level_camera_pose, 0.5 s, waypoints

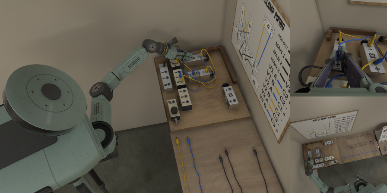R 94 1230 1199, 82 55 17, 23 -3 -97, 11. Base. Camera 1326, -10 80 60, 99 12 0
R524807550582555517523497403011 B500500500

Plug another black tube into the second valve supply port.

R524807549582555517522497403030
